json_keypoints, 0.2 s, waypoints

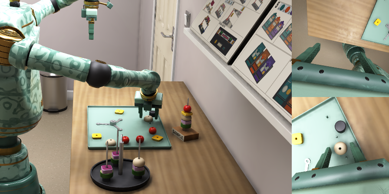R 589 19 31, 11 44 -89, 97 -23 0, 54. L 348 342 302, 0 0 -100, 0 -100 0, 110. Base. Camera 312 -1795 771, 13 93 -34, 99 -12 5
{"right": {"points": [575.9, -34.3, 138.3, 552.9, 27.2, 31.3, 624.6, 10.0, 31.4]}, "left": {"points": [348.0, 342.2, 422.2, 348.0, 277.2, 302.2, 347.8, 407.2, 302.2]}, "base": [0.0, 0.0, 0.000]}

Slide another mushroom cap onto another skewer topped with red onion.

{"right": {"points": [576.0, -34.1, 129.7, 553.3, 27.4, 22.6, 625.0, 10.1, 22.9]}, "left": {"points": [347.9, 342.1, 422.3, 347.9, 277.1, 302.3, 347.7, 407.1, 302.3]}, "base": [0.1, 0.0, 0.000]}
